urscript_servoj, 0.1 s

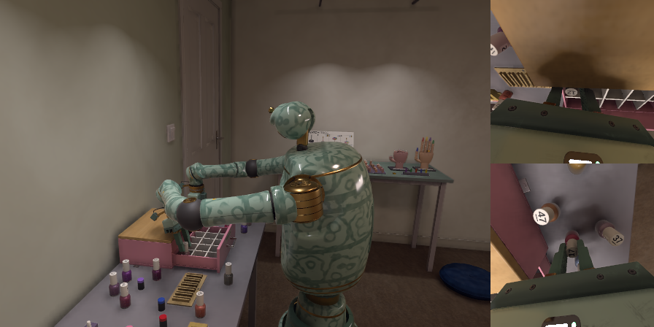R joints 80 40 -70 85 110 -114 -101, 570 -251 64, 1 0 -100, 0 -100 0, 20. L joints 92 12 -88 70 137 -124 -91, 509 62 77, -30 9 -95, -25 -97 -1, 31. Torso joints 251. Base. Camera 97 1113 661, 17 -96 -23, -98 -18 1
servoj([1.3880, 0.6987, -1.2226, 1.4843, 1.9245, -1.9892, -1.7586]) # right
rq_move(209) # right
servoj([1.6033, 0.2018, -1.5441, 1.2292, 2.3912, -2.1667, -1.5906]) # left
rq_move(184) # left
set_torso([0.251])
set_base([0.000, 0.000, 0.0000])

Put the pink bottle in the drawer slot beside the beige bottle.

servoj([1.3895, 0.6991, -1.2228, 1.4852, 1.9260, -1.9904, -1.7574]) # right
rq_move(255) # right
servoj([1.6051, 0.2089, -1.5423, 1.2404, 2.3921, -2.1648, -1.5883]) # left
set_base([0.000, 0.000, 0.0002])
